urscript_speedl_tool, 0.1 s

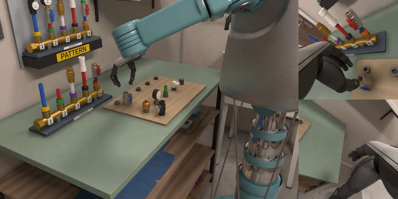R 420 269 1367, 0 100 0, -64 0 77, 96, tips 15 -12 123, 21 106 124, 4 106 125. L -105 418 1061, 0 100 -2, 98 0 21, 33, tips 15 -23 124, 21 -71 125, 4 -71 125. Base. Camera 529, 0 42 91, 100 1 0

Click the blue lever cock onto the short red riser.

speedl(in_tool([0.000, 0.000, 0.000, 0.00, 0.00, 0.00]), a=5) # right
rq_move(0) # right
set_thumb([0.000, 0.000, 0.000]) # right
set_index([0.000, 0.000, 0.000]) # right
set_middle([0.000, 0.000, 0.000]) # right
speedl(in_tool([0.003, 0.003, 0.058, -0.02, 0.04, -0.11]), a=5) # left
rq_move(167) # left
set_thumb([0.000, 0.000, 0.000]) # left
set_index([0.000, 0.000, 0.000]) # left
set_middle([0.000, 0.000, 0.000]) # left
set_base([0.000, 0.000, 0.00])
